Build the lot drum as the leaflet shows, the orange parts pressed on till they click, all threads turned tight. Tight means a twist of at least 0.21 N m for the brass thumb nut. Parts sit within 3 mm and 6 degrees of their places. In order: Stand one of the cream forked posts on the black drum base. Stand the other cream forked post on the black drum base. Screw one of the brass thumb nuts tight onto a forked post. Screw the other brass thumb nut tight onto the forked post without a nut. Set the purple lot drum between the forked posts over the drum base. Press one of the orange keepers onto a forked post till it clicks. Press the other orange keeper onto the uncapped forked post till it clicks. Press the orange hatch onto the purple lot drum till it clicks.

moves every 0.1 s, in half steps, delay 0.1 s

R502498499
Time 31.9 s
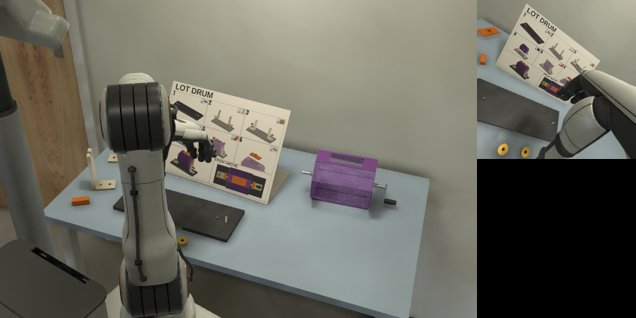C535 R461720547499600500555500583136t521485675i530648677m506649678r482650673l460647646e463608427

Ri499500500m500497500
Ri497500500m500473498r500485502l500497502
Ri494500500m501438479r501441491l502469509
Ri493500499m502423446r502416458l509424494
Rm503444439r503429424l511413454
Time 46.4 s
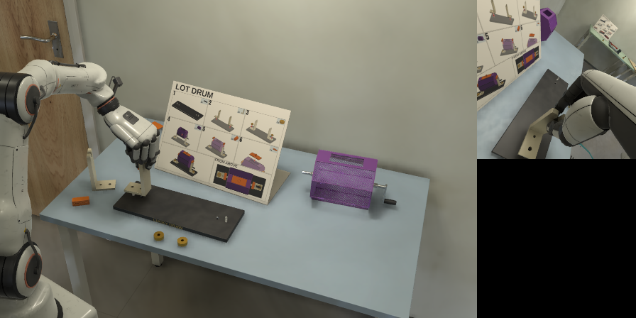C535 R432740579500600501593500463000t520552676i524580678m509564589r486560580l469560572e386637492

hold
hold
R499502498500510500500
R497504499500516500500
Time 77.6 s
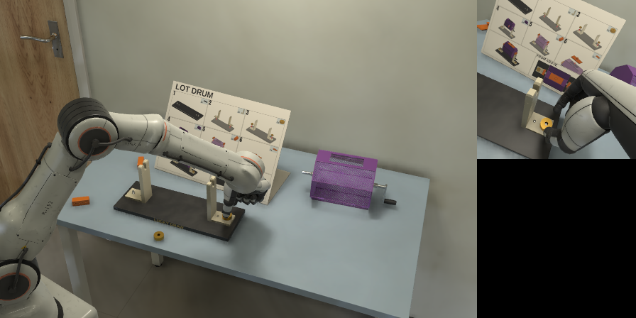C535 R497759556475596511538499593020t522538676i521597678m509562605r486557594l470555584e428645476

R492502506
R487508514500498500500
R489516510
R495522503
R497524499
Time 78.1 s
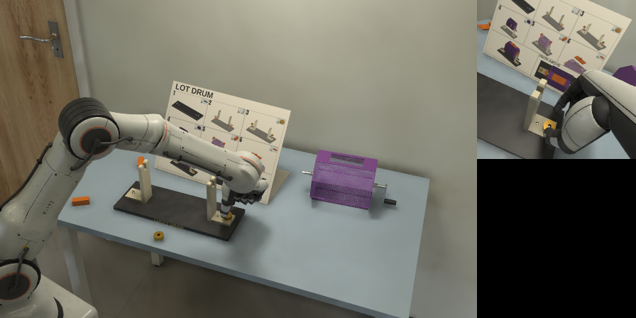C535 R495761558475596510537500593020t522538676i521597678m509562605r486557594l470555584e428645477

R499520498
R499510498
Rt499500500
hold
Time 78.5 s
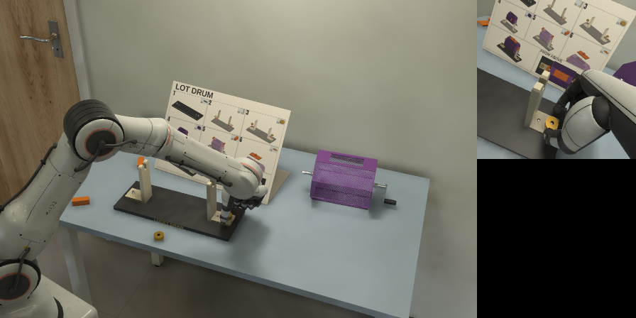C535 R495765558475596510537500593021t522536676i521597678m509562605r486557594l470555584e430647478

hold
R486500516
R476504535
R487502548t500503500
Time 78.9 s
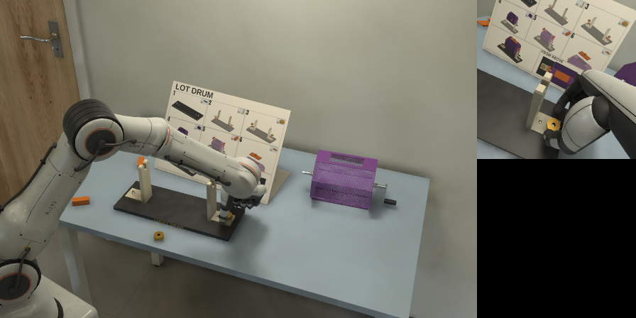C535 R494766560475596510537500593025t521533677i521597678m509562605r486557594l470555584e429647478

R510498549t500506500
R535498540t501513499
R552498529t501523498
R551494498t497535496
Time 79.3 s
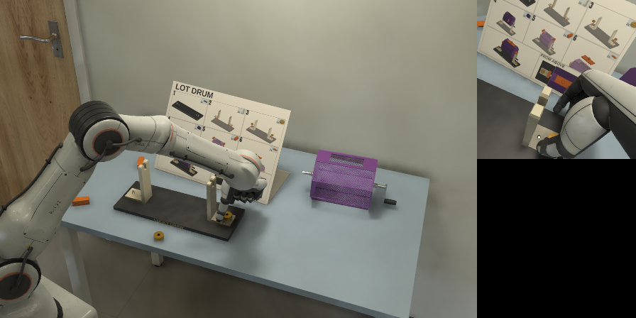C535 R496767567474596509537501593048t527510679i521597678m509562605r486557594l470555584e431650483

R544494468505498497500t491542495
R527492452t489543493
R507492453t487540492
R473494471t492533491
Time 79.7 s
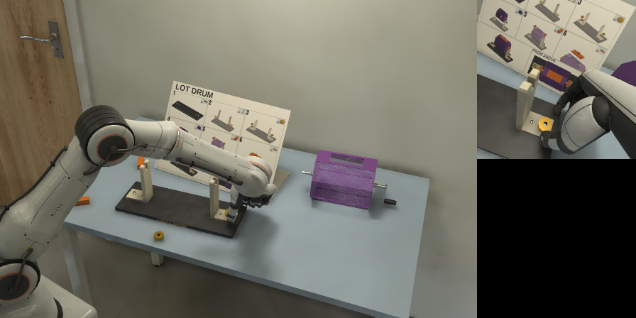C535 R502766560475596511537499593020t522537677i521597678m509562605r486557594l470555584e434651481

R454496490
R452494516t498512496
R461496537t503504499
R480498551t508503500
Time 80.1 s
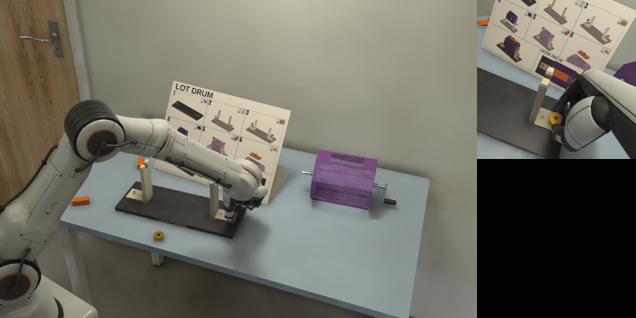C535 R494766559475596511537499593009t510549673i521597678m509562605r486557594l470555584e430647478

R508500557t510506499
R536498547t509510498
R549498533t509520497
R548496502t505529495
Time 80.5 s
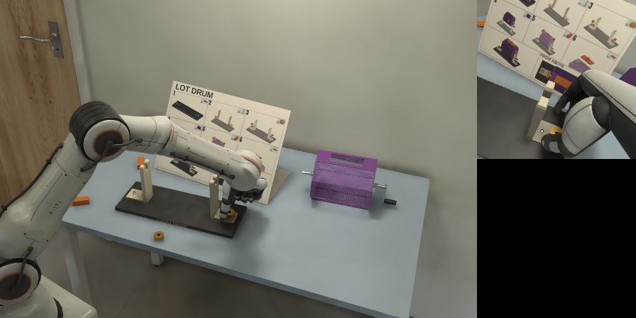C535 R496767567474596509536501593036t523522678i521597678m509562605r486557594l470555584e432650483

R541496471t499536494
R522494457t492538492
R505492454t490535492
R476492472t490531491
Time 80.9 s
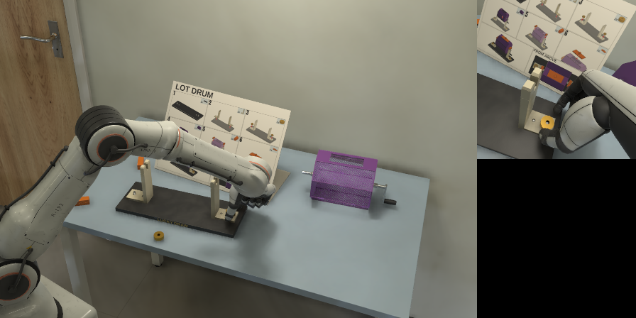C535 R501767560474596511537499593019t526539676i521597678m509562605r486557594l470555584e434652481

R457496487499496498500t496518494
R462496497494478492500t498507497
R476496501491460487500t503500500
R483498502490452485500t505496502i501495499
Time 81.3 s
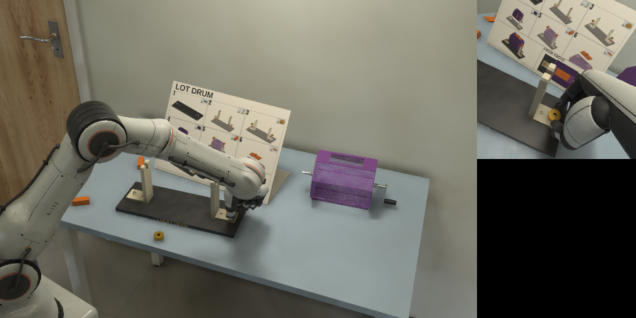C535 R496766557479598506527500596004t516557671i520601679m509562605r486557594l470555584e431648478

R486498499491456487500t506493503i501493499
R492498497494472492500t505491503i501492499
Rt502487503i502490498
Rt500488503i502489498
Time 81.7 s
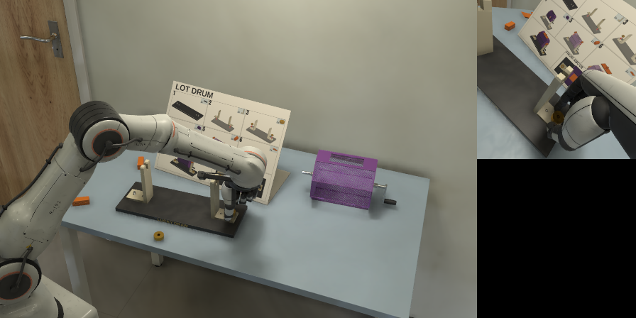C535 R495766557487599497502504600013t522548674i520602679m509562605r486557594l470555584e431649481

Rt499491502i502487498
R496496493i502486498
R494484494i503485497
R495468496i503484497
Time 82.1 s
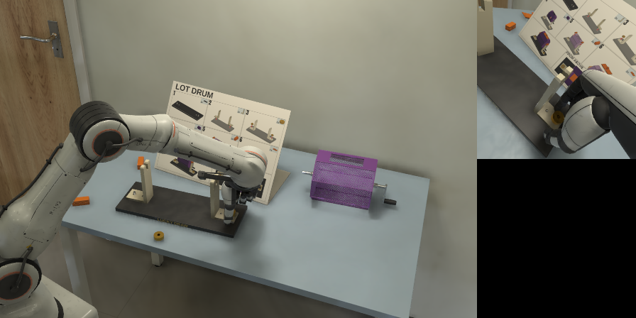C535 R495766557487599497502504600023t521537677i520603679m509562605r486557594l470555584e432649481

R498460496i502486497
R502464495
R501478497i499502501
Ri498508502
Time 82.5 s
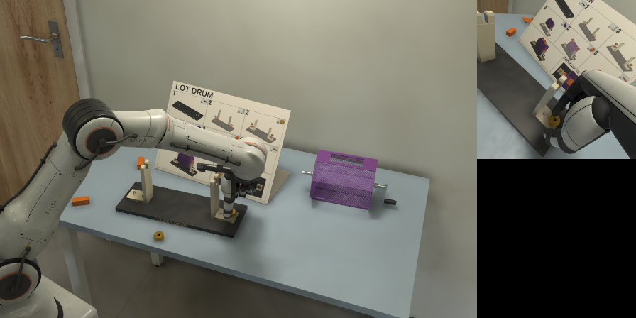C535 R494759556487599496502504600015t521537677i523586676m509562605r486557594l470555584e429647480

Ri498509502
Ri499506501
R498498501
R506504511500494500500
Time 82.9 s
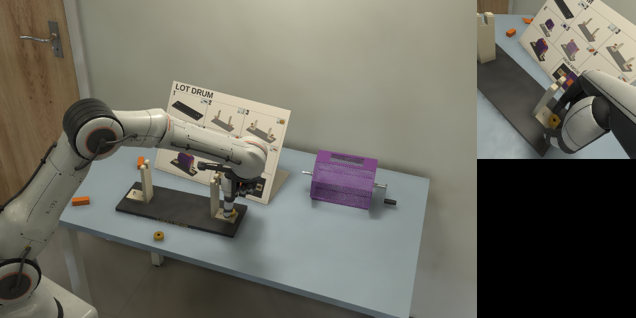C535 R494759557486599496502504600020t521537677i522595678m509562605r486557594l470555584e429647480

R513510520500490500500
R512520519500492500500
R506524511500494500500
R502526504
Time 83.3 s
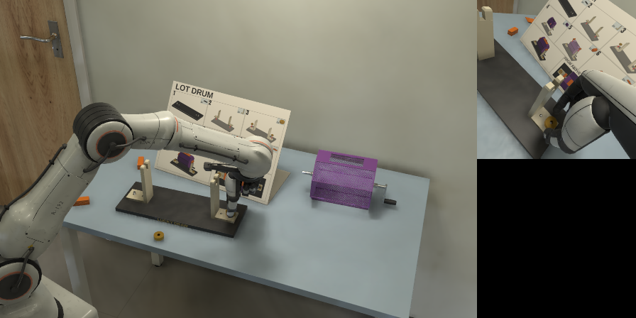C535 R497762560486599495496504600020t521537677i522595678m509562605r486557594l470555584e433651483

R500524500
R497514499
hold
hold
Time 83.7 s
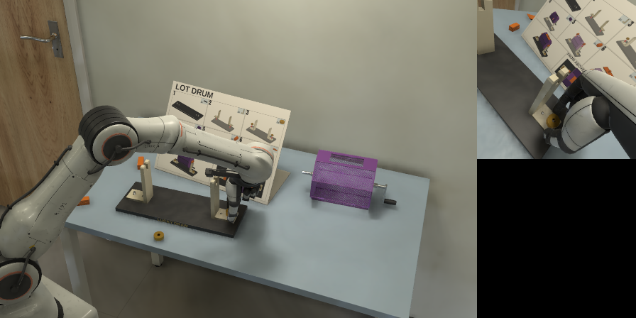C535 R497766560486599495495504600020t521537677i522595678m509562605r486557594l470555584e435654484

hold
R499498498t500504500i500497500
Rt500509500i500491500
Rt500502500i500497500
Rt500511497i501489497m500500498r500500498l500500499
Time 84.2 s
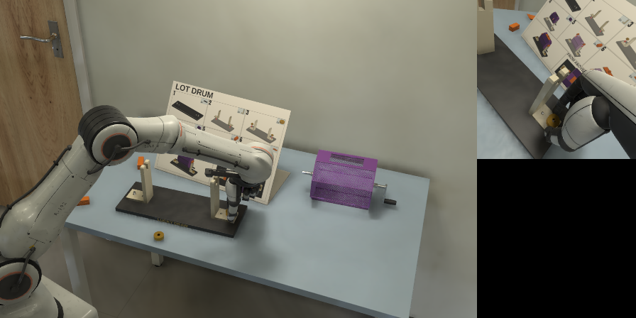C535 R497766560486599495495504600013t521541677i522590678m509562605r486557594l470555584e435653484

Rt502525492i504478492m500500495r500500496l501501497
Rt504539485i506464484r500500496l501501496
R499498498t504537486i507465485m500500495r500500496l501501496
Rt504539484i503462483m500500496r500500496l501501496
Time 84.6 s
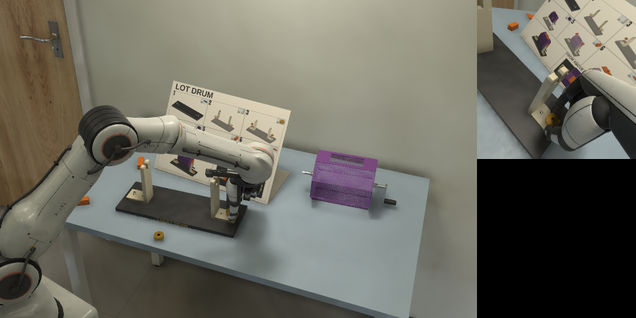C535 R497766560487599495495504600007t520545676i534585677m509562601r486557590l470556581e435653484

R496496502500500500500t511538484i489472486m500500496r500500496
Rt512533487i489476488m500500496r500501496l500501497
Ri498471486m500500496r500501496l500501497
Rt510536485m500500496r499501496l500501497
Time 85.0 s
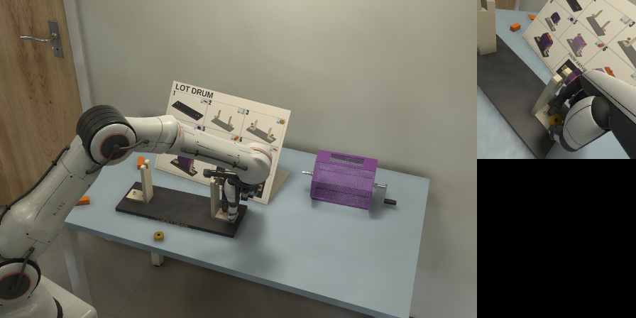C535 R496766560486599495495505600004t515547675i531582676m509562595r486557585l470557577e434653484

Ri501469485m500500496r499501496l500501497
hold
Rm500501497r500502498l500501498
R512496498501510497500
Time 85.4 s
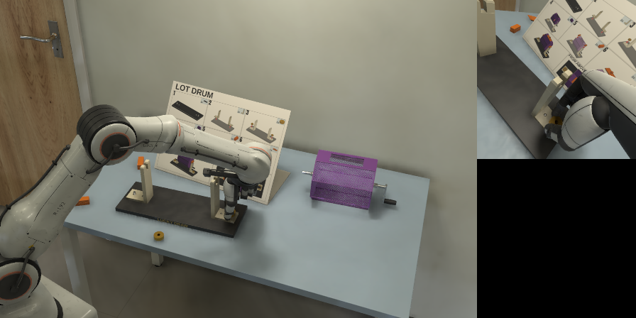C535 R495766561485599495495504600006t524545676i523583676m509562591r486558581l469559573e434653484

R512496496501530497500
R513496495499546498500t500538484m500501499r499502499
R513496495498552496500
R512496493500552496500
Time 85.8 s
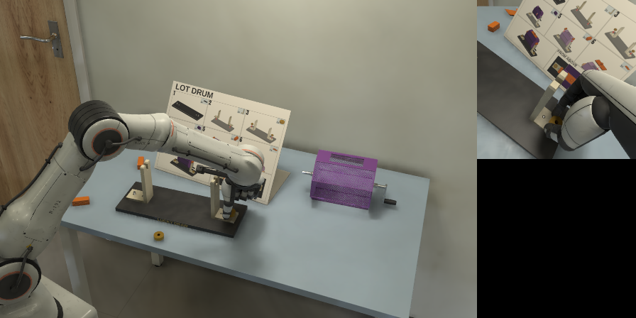C535 R495766561484599499519505598006t525545676i523583676m509564589r486560580l469559572e431650482

R511496492500552496500t498537484
R511496492498552496500
R511496490498552496500
R509496491498542496500
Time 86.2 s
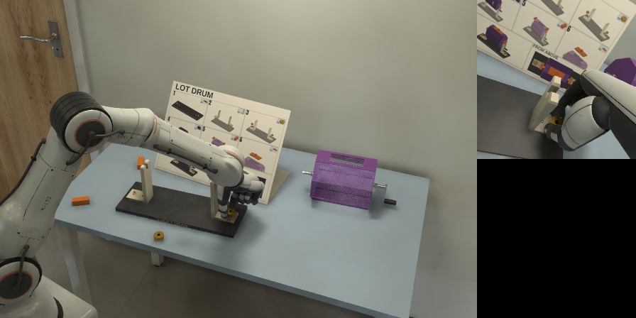C535 R496766561484599505554505584007t524546676i523583676m509564589r485561580l469559572e424644480

R509496491498522496500
hold
hold
R511492490t498530489i505474489
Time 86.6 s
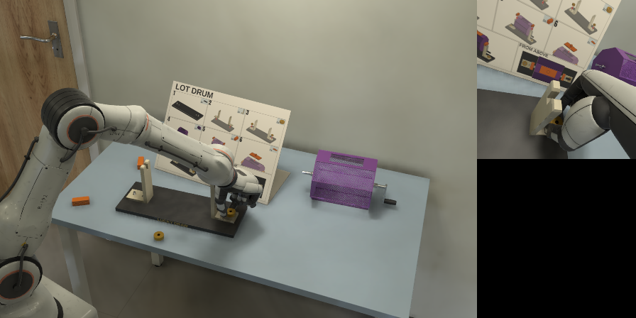C535 R496766561486599507566504575006t523546675i523583676m509564589r485561580l469559572e420641480

Rt499512497i502490497
Rt500499500i500501500
R509496491t500499500
R507494492499498498500t499499499i499501499
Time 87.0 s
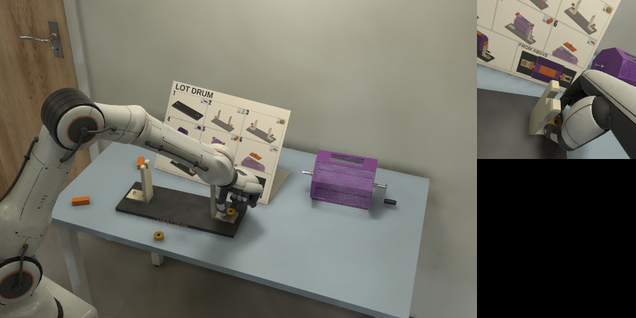C535 R496766561486599507566504575010t525544676i523586677m509564589r485561580l469559572e420641480

R506492494499490498500t498499499i499500499
R504494498499470498500t498496500i500503500m500499502r500499501l500499501
R502500499500452500500t497494500i499507501m500498507r501496504l501497504
R502502499500442500500t497494501i500510502m500499506r500497509l500498504
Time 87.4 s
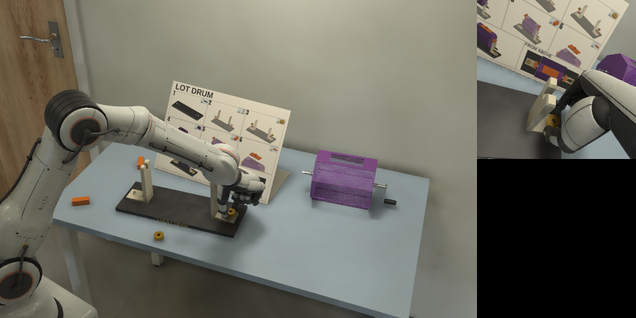C535 R497765560487599504554504584015t524540676i522590676m510563590r486560580l469559573e422642480

R500502500501428502500t498497500i499506501m499499510r500500507l501498508
R498500501501414502500t499500501i499501501m499500506r500500505l501499506
R499500498501434502500i500498500m499501506r500500503l501500503
R501498497501470502500i500498500m500500503r500500503l501500502
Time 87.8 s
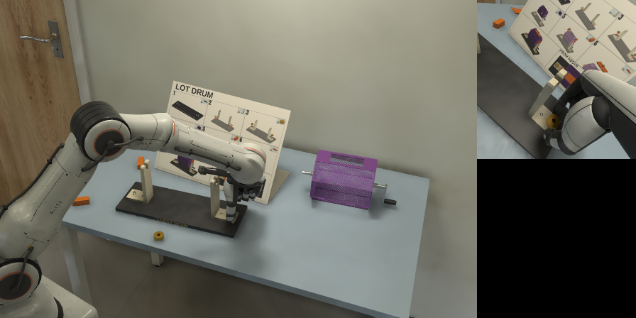C535 R497766561487599496502505600022t521536677i521598678m509562600r486558589l469556581e432650483

Rt500501500m500500503r500500503l500500503
R499498498501500502500m500500503r500500503
Rm500500503
Rt500502500r500499502
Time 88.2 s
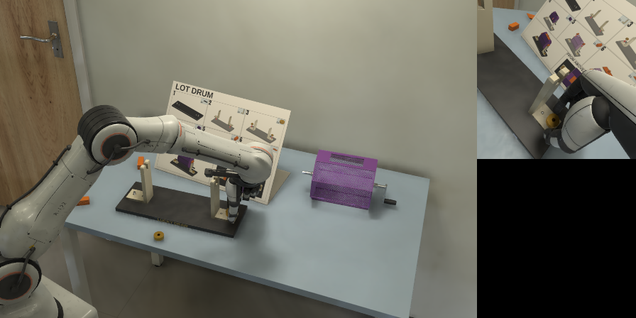C535 R497766560487599495495504600021t521537677i522597678m509562603r486558592l469556584e435653484

Rt500507500i500493500
R498498501t500512500i500488500l501499501
Rt500508500i500491500
R497498499t501512497i501490497m500500499r500501498l501500499
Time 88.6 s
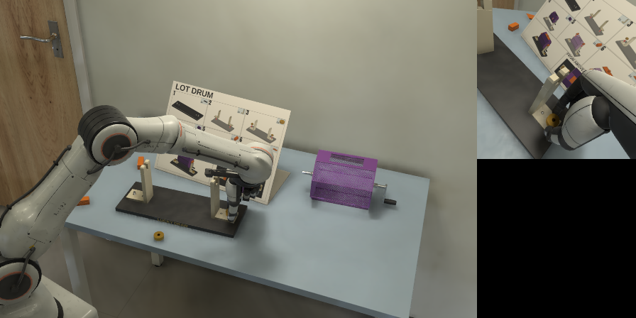C535 R497766560487599495496504600012t521542678i522590679m509561605r486557594l470555585e435653484

Rt503528490i504476490m500500496r500500496l501500496
Rt505541482i507463482m500500495r500500496
Ri507462483m500500495r500500496l501501496
Rt505543483i508459482m500500495r500500496l501501496
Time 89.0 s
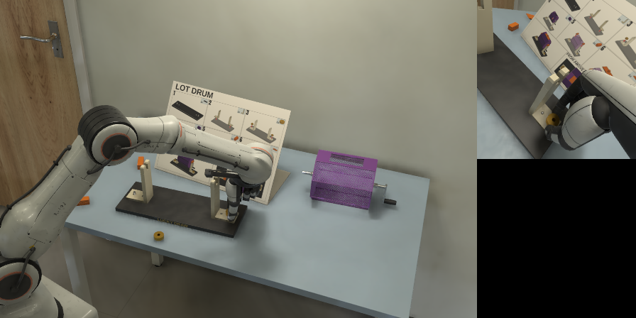C535 R497766560487599496496504600010t522544676i522590678m509562601r486557590l470555581e435653484

Rt504542483m500500496r500500496
Rm500500496r500501496l500501497
R498498501498500501500m500500496r500501496l500501497
R498498501498514501500
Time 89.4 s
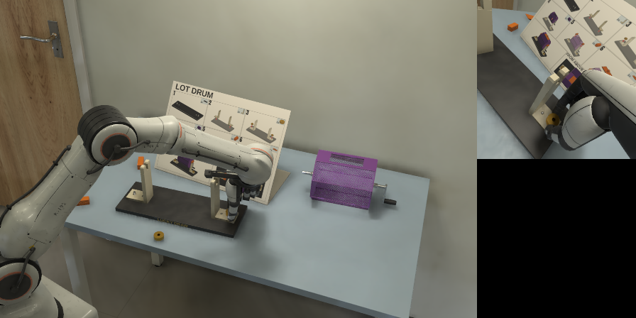C535 R497766560487599496496503600010t521544676i521590678m509562596r486557585l470557577e435653484

R497498499498534501500m500500496r499501496l500501497
R497496499498548501500
R498496501497550499500m500501497r499501497l500501498
R498496501499550498500t508542483m500502498r500502498l500501498
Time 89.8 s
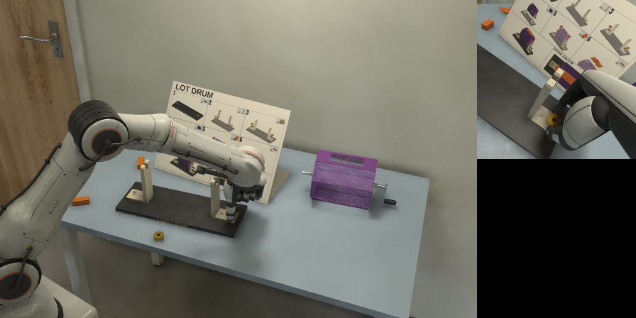C535 R497766560484599500523504597009t518545676i522588678m509562591r486558581l469558574e431649482

R497496499499552498500
R501496497499552498500t512543483m500501499r500502499
R501498497496552497500
R503498496496536497500
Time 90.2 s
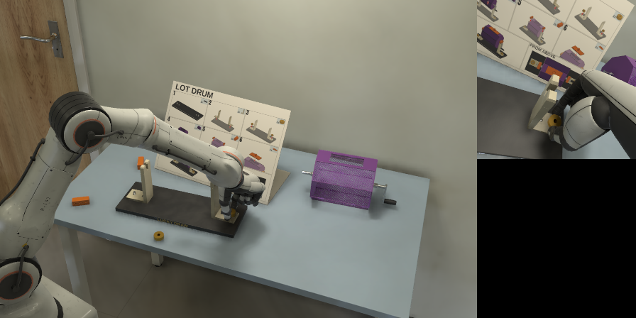C535 R496766561484599506557504582010t514545676i522588678m509564590r486560579l469559572e423643480

Rt514543483r499501500
R508496494496506497500
Rt495535484i508461482
R505498488497500499500t492518491i506469485
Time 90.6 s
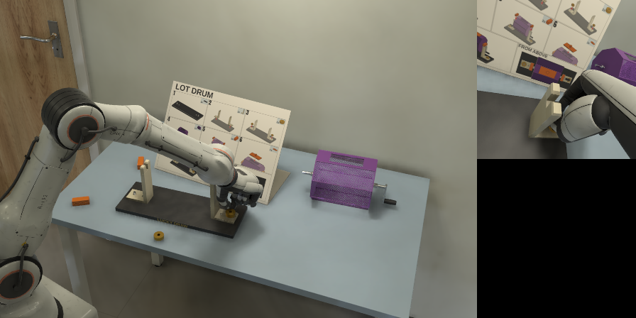C535 R496766562486599507566504575000t535569669i523579675m509564589r485561580l469559572e420642480

Rt492517492
Rt494517492i506470486
R504494486t492510495i504476489m500499502r500500501l501499502
R504492486t489491502i501495497m500500503r500499502l501499504
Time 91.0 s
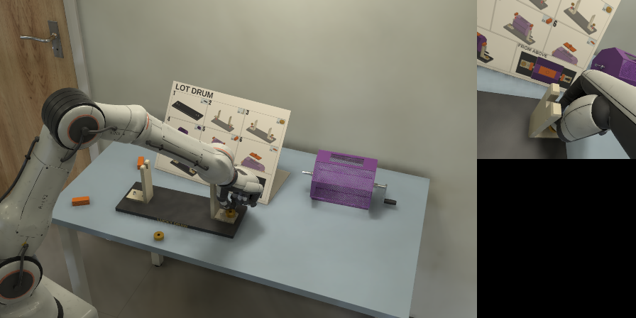C535 R496766562486599507566505575000t535569670i523579675m509564589r485561580l469559572e420642480

R505494488t487473506i499513502m500496511r500497508l501497509
R505496488t486468507i498518503m499499509r500498507l501498506
R505498488499496498500t484465507i498518503l500499504
R503502489499492498500t483470504i499508501m500500503r500500503l500500502
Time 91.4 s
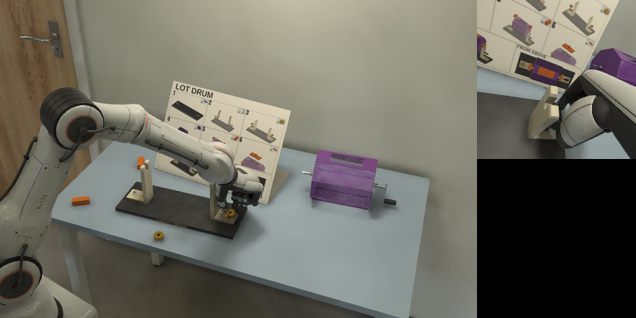C535 R497765561486599507566504575007t530549674i522592678m509561599r486558587l469556580e420641480

R503506496500474500500t486481501m500500503r500500503l500500502
R500502500501452502500t498498500i500499500m500500503r500500503l501500502
R498502501500440500500t504508500m500500503r500500503l501500502
R498500501500428500500t506511500m500500503r500500503l501500502
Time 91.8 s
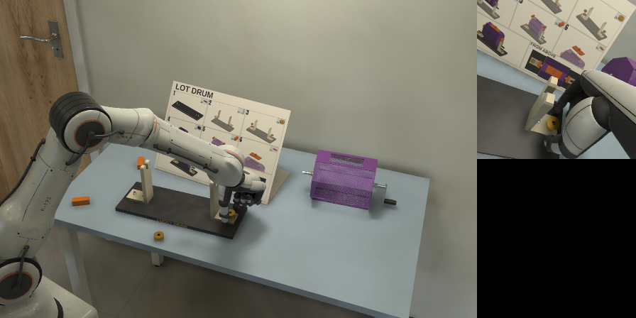C535 R497766560486599502546505589031t516527677i522597678m509561602r486558591l469556582e423643480

R498500501501418502500
R499498498501438502500r500499502l501499501
Rt500503500
hold
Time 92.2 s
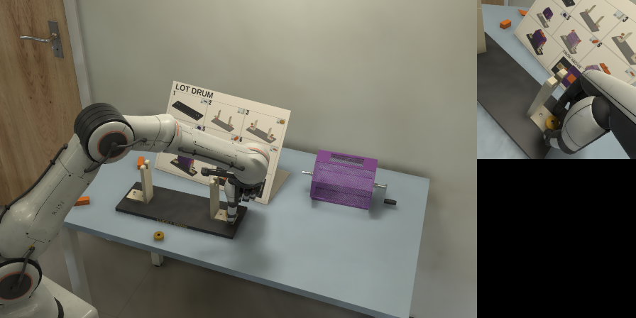C535 R497766560487599495501505600022t521536677i522596678m509561605r486557593l470556584e433651483

R499498498501500502500
hold
hold
R497498495
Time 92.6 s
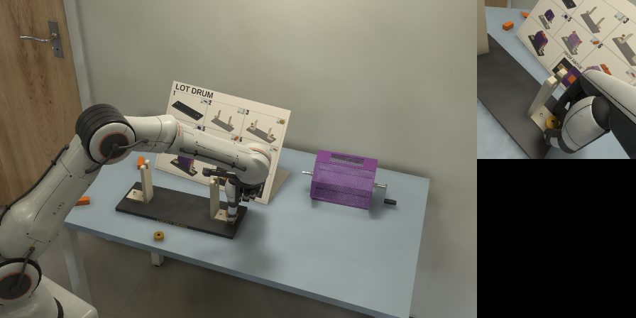C535 R497766560486599496501504600021t521536677i522596678m509561605r486557594l470555584e434652483

R497498490500502500500t501501499
hold
R500496496
Rt500499500
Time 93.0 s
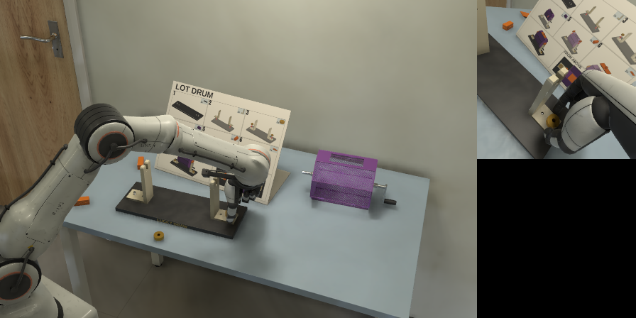C535 R497766559486599496502504600020t522538676i522596678m509561605r486557594l470555584e433652483

R499498498
hold
Rt500505500i500494500
Rt499510500i500489500
Rt500510500i501489500
Rt500499500i500499499
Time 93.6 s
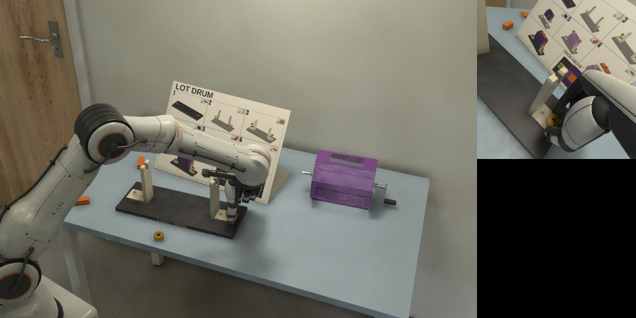C535 R497766559486599496502504600012t521542676i522590678m509561605r486557594l470555584e433652483

Rt501513496i502487495m500501498r500500498l500501498
Rt503528489i505472488m500500495r500500496l501500496
Rt504539484i507462483r500500496l501501496
Ri507462483m500500495r500500496l501501496
